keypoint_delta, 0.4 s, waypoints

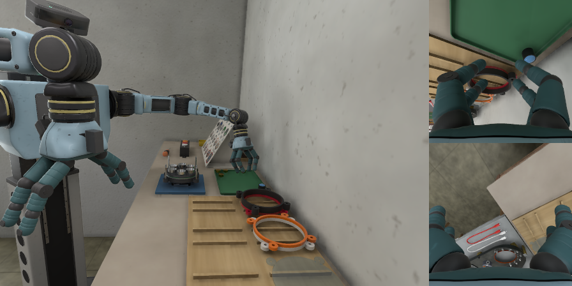R -204 189 347, 0 100 0, 45 0 90, 112, tips 19 -85 119, 19 84 120, -19 84 120, -19 -84 120. L 148 318 932, 18 93 -32, 85 1 53, 43, tips 18 30 131, 19 -30 131, -19 -30 131, -19 30 131. Base. Camera 422, 1 23 97, 100 -5 0

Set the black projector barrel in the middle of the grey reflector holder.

R500500500500500500500499500t500500500i500501499m500501499r500499499 L574537484509498560567500520t500501500i500500500m500500500r500500500 B500500500
